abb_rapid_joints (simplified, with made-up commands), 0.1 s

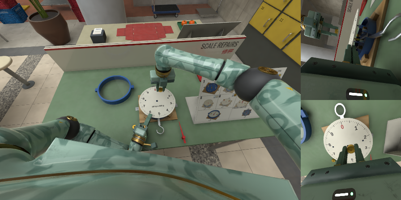R joints 77 5 -89 72 105 -101 84, 483 16 157, 1 0 -100, 27 -96 0, 22. L joints 34 24 -112 93 -38 -106 62, 349 53 74, 97 -25 2, 2 -2 -100, 2. Torso joints 410. Base. Head 9 58. Camera 111 11 633, 52 9 -85, 16 -99 0
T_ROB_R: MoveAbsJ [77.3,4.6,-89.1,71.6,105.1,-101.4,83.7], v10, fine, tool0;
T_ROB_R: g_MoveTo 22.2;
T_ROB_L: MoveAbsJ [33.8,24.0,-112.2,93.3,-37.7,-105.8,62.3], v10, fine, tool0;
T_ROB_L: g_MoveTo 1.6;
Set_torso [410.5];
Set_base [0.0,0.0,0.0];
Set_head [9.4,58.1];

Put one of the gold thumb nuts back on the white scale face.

T_ROB_R: g_MoveTo 0.0;
T_ROB_L: MoveAbsJ [33.8,24.0,-112.5,92.8,-38.1,-105.4,62.7], v20, fine, tool0;
T_ROB_L: g_MoveTo 0.0;
Set_base [0.1,0.2,0.0];
Set_head [9.4,58.0];
